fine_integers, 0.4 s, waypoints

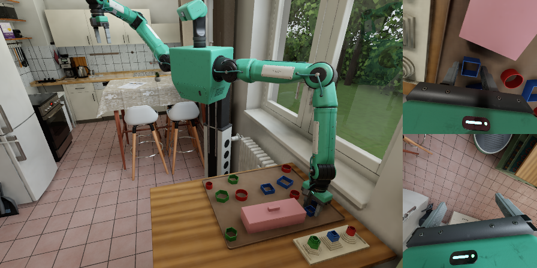R 397 -419 709, 0 0 -100, 0 100 0, 110. L 180 758 32, 0 0 -100, -42 -91 0, 48. Base. Camera 996 850 757, -66 -60 -45, -66 75 -2
39680,-41871,70894,6,-31388,-13,11000,17996,75778,3198,30658,-6714,-66,4814,0,0,0

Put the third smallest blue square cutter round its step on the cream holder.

39668,-41886,70891,6,-31400,-25,11000,18014,75732,2556,30664,-6720,-70,4814,2,5,3
